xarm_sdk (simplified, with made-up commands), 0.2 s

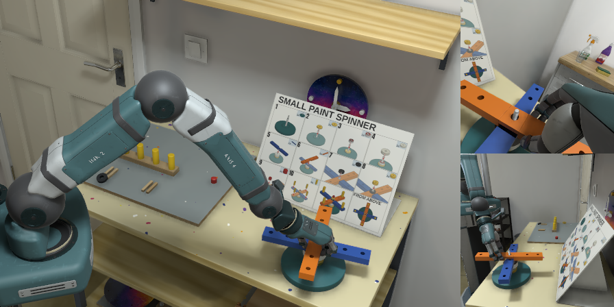R 681 -31 110, 19 31 -93, 85 -52 0, 29, tips 16 25 124, 21 69 125, 5 69 125. Camera 171 -995 1135, 23 78 -57, 96 -27 2
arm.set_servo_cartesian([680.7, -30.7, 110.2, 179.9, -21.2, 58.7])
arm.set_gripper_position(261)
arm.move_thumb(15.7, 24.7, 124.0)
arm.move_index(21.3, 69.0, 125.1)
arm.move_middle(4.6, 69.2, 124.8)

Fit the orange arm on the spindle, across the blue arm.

arm.set_servo_cartesian([679.8, -31.1, 109.1, 179.9, -21.2, 58.7])
arm.set_gripper_position(132)
arm.move_thumb(19.8, 57.5, 111.2)
arm.move_index(20.2, 46.2, 117.1)
arm.move_middle(4.9, 57.6, 120.8)
